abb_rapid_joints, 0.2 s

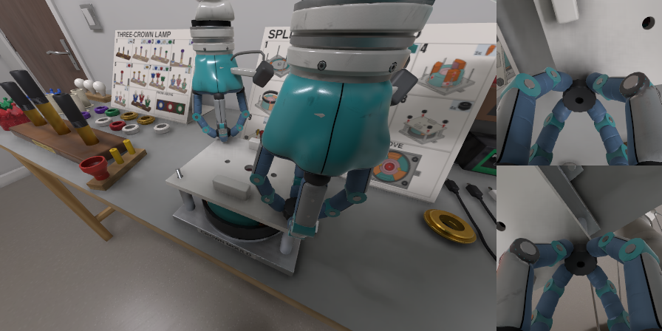R joints 71 27 -71 125 -104 98 124, 275 -52 107, 1 0 -100, -97 26 0, 22, tips 0 -16 123, 18 0 122, 0 19 122, -17 0 122. L joints 93 29 -92 87 -83 72 -98, 457 49 104, 0 -1 -100, -99 -14 0, 21, tips 0 18 123, 18 0 122, 0 -17 123, -17 0 122. Torso joints 495. Base. Head 0 38. Camera 163 0 251, 78 0 -62, 0 -100 0
T_ROB_R: MoveAbsJ [70.8,27.2,-70.7,125.3,-104.2,97.5,123.7], vmax, fine, tool0;
T_ROB_R: g_MoveTo 22.0;
T_ROB_R: Set_thumb [0.0,-16.4,122.5];
T_ROB_R: Set_index [18.0,0.0,122.1];
T_ROB_R: Set_middle [0.0,19.0,122.0];
T_ROB_R: Set_ring [-17.0,0.0,122.4];
T_ROB_L: MoveAbsJ [92.8,29.3,-92.0,87.1,-83.1,71.6,-97.6], vmax, fine, tool0;
T_ROB_L: g_MoveTo 21.5;
T_ROB_L: Set_thumb [0.0,17.5,122.9];
T_ROB_L: Set_index [17.5,0.0,122.5];
T_ROB_L: Set_middle [0.0,-17.3,122.9];
T_ROB_L: Set_ring [-17.4,0.0,122.5];
Set_torso [494.8];
Set_base [0.0,0.0,0.0];
Set_head [0.1,38.2];

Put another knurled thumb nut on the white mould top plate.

T_ROB_R: MoveAbsJ [69.7,26.7,-70.2,125.3,-105.0,98.6,151.0], vmax, fine, tool0;
T_ROB_R: g_MoveTo 7.4;
T_ROB_R: Set_thumb [1.0,-2.4,114.5];
T_ROB_R: Set_index [-5.0,3.0,108.9];
T_ROB_R: Set_middle [4.0,-5.0,108.1];
T_ROB_R: Set_ring [3.1,3.0,111.5];
T_ROB_L: MoveAbsJ [92.0,29.4,-90.8,87.1,-83.8,72.7,-124.6], vmax, fine, tool0;
T_ROB_L: g_MoveTo 6.8;
T_ROB_L: Set_thumb [0.0,0.7,114.3];
T_ROB_L: Set_index [-6.4,0.0,107.6];
T_ROB_L: Set_middle [1.0,4.7,110.9];
T_ROB_L: Set_ring [4.4,0.0,109.6];
Set_base [-0.1,0.0,0.0];
